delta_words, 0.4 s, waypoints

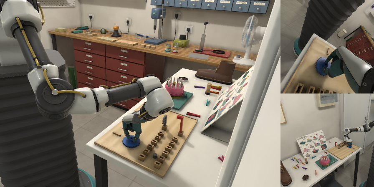R -9 503 618, 0 100 0, -78 0 62, 7, tips 15 31 124, 16 61 125, 7 44 70, -10 40 62, -21 40 56. Base. Camera 535, 2 45 90, 100 -5 0

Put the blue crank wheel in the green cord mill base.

R up 14 away 1 close 7t502515495i502485495m500500496r500501496l500500497 B500500500
